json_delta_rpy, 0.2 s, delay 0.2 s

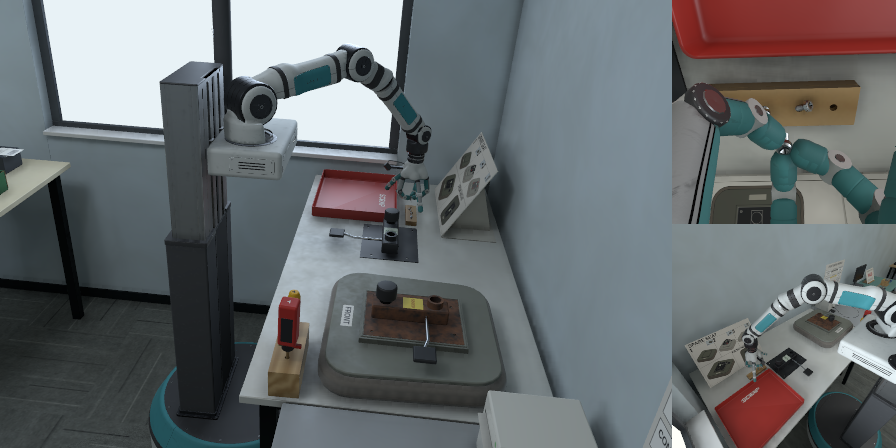R 563 421 74, 0 0 -100, 84 54 -1, 8, tips 0 -13 132, 106 -34 135, 7 10 132, -7 9 132, -108 -36 133. Base. Camera 393 -1548 948, -4 89 -45, 100 8 5

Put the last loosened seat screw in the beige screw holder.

{"arm": {"position": {"x": 1.8, "y": 9.7, "z": -6.8}, "rotation": {"roll": 0.1, "pitch": 0.1, "yaw": 0.3}, "grip": 0.04, "ring": {"ring_x": 1.5, "ring_y": 0.6, "ring_z": 0.4}}}
